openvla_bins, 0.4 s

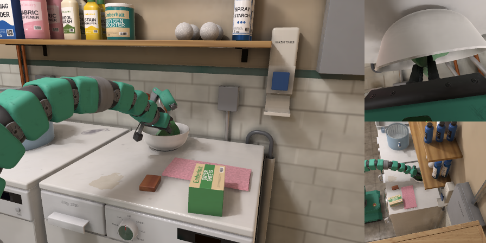R -59 32 1013, 38 39 84, -88 -14 46, 11. Camera 374, 2 -96 -27

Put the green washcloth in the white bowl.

128 129 128 128 127 127 162
